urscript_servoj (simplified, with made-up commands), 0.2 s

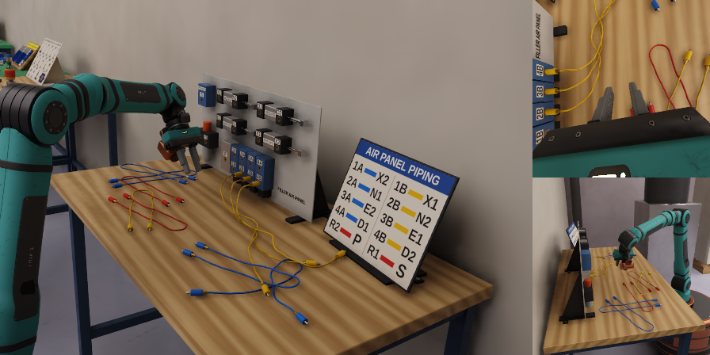R joints -47 11 90 -30 96 -60, 583 400 123, 19 -52 -83, -95 -33 -1, 28. Base. Camera 193 -1059 617, 38 87 -32, 92 -38 5
servoj([-0.8219, 0.1847, 1.5656, -0.5206, 1.6675, -1.0533])
rq_move(190)
set_base([0.000, 0.000, 0.0000])

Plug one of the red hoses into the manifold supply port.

servoj([-0.8142, 0.2337, 1.5010, -0.3652, 1.8555, -0.7005])
